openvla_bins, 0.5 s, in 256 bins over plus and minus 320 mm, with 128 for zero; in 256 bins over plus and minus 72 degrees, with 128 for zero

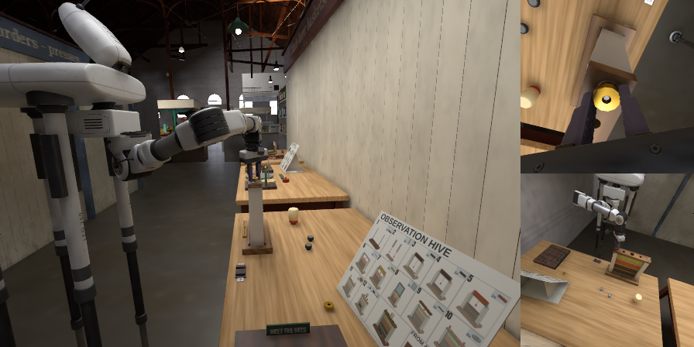R -25 18 1127, 2 95 31, -82 19 -54, 27. Base. Camera 560, -3 -98 -19

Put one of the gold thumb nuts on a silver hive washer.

128 128 128 129 177 143 1 128 128 128
